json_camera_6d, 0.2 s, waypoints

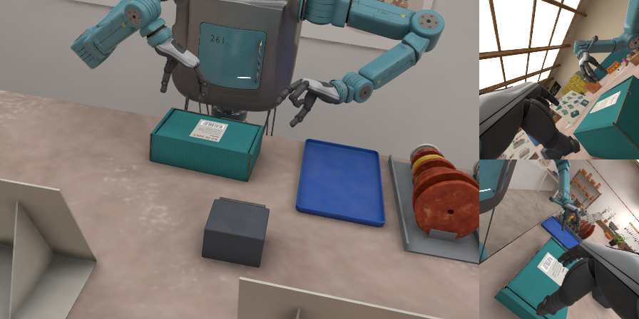R -145 -176 1450, -9 87 49, 97 18 -14, 87, tips 15 -4 125, 21 98 126, 4 97 125. L 121 -123 1444, -71 70 -9, 45 54 71, 53, tips 15 0 124, 15 -93 125, 7 -44 74. Base. Camera 747, 12 -86 -50
{"right": {"position": [-0.145, -0.176, 1.450], "rotation": [0.208, -0.463, 0.862, 0.974, 0.181, -0.138], "gripper": 0.087, "thumb": [0.015, -0.004, 0.125], "index": [0.021, 0.098, 0.126], "middle": [0.004, 0.097, 0.125]}, "left": {"position": [0.121, -0.123, 1.444], "rotation": [-0.541, -0.469, 0.699, 0.446, 0.544, 0.710], "gripper": 0.053, "thumb": [0.015, 0.000, 0.124], "index": [0.015, -0.093, 0.125], "middle": [0.007, -0.044, 0.074]}, "base": [0.000, 0.000, 0.000]}

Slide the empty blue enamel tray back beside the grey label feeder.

{"right": {"position": [-0.196, -0.198, 1.445], "rotation": [0.207, -0.467, 0.860, 0.974, 0.183, -0.135], "gripper": 0.096, "thumb": [0.016, -0.012, 0.123], "index": [0.021, 0.106, 0.124], "middle": [0.004, 0.107, 0.125]}, "left": {"position": [0.122, -0.123, 1.444], "rotation": [-0.541, -0.469, 0.699, 0.447, 0.544, 0.711], "gripper": 0.053, "thumb": [0.015, -0.001, 0.124], "index": [0.015, -0.093, 0.125], "middle": [0.007, -0.044, 0.073]}, "base": [0.000, 0.000, 0.000]}
